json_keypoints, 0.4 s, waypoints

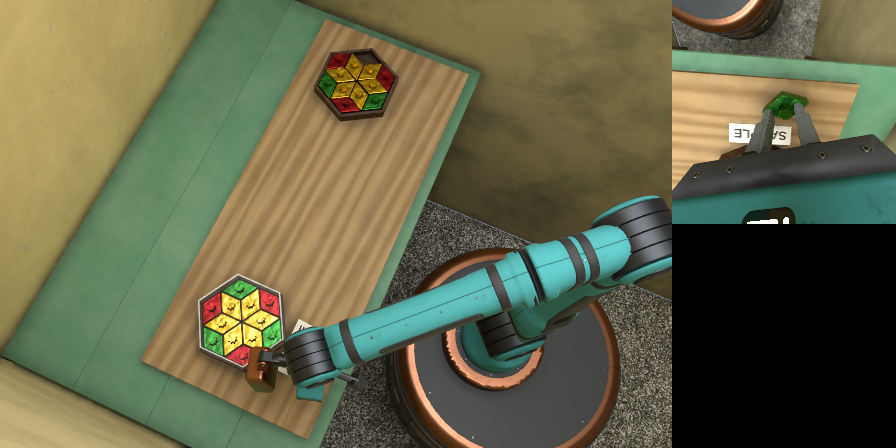R 399 344 56, 0 0 -100, -35 94 0, 30. Camera 300 489 1403, 14 -31 -94, -89 -46 2
{"arm": {"points": [398.3, 343.5, 175.8, 407.3, 320.3, 55.8, 389.9, 366.7, 55.8]}}

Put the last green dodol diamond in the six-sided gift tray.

{"arm": {"points": [398.9, 343.7, 167.6, 407.8, 320.3, 47.6, 390.1, 366.6, 47.5]}}
